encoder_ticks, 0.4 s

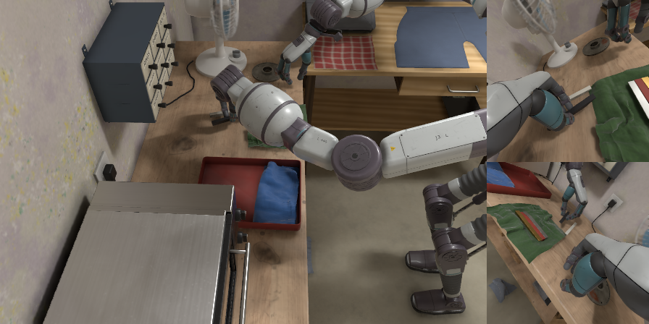R joints 80 73 -64 115 64 -50 20, 669 -337 876, 0 -1 -100, 91 42 -1, 24, tips 21 36 153, 30 80 155, 6 81 154. L joints 96 10 -67 59 79 -62 -29, 883 -129 866, -1 0 -100, -36 93 1, 8, tips 22 -45 153, 30 -74 154, 6 -73 155. Torso joints 435. Base. Camera 700 984 1855, 9 -67 -74, -100 -9 -4
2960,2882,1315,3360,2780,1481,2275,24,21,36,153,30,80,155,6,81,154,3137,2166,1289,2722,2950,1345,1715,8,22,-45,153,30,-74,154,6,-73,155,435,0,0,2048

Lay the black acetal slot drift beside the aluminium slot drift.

2960,2882,1315,3360,2780,1480,2275,24,21,36,154,30,81,155,6,81,154,3124,2226,1262,2883,2816,1362,2006,0,23,-62,147,29,-64,150,6,-66,152,435,0,0,2048
